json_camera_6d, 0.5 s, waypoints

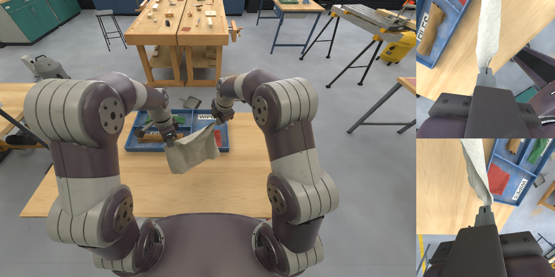R 52 -78 742, -6 41 91, -49 -81 33, 2. L -154 19 666, 1 61 79, 49 68 -54, 2. Base. Head 0 52. Camera 1689, 0 -61 -79
{"right": {"position": [0.052, -0.078, 0.742], "rotation": [-0.869, 0.428, -0.250, -0.492, -0.807, 0.328], "gripper": 0.002}, "left": {"position": [-0.154, 0.019, 0.666], "rotation": [0.870, -0.396, 0.294, 0.493, 0.683, -0.539], "gripper": 0.002}, "base": [0.000, 0.000, 0.000], "head": [0.000, 0.909]}

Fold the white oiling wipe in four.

{"right": {"position": [0.051, -0.078, 0.742], "rotation": [-0.869, 0.427, -0.251, -0.491, -0.808, 0.325], "gripper": 0.000}, "left": {"position": [-0.158, 0.019, 0.666], "rotation": [0.863, -0.401, 0.308, 0.506, 0.676, -0.536], "gripper": 0.001}, "base": [0.000, 0.000, 0.000], "head": [0.000, 0.909]}
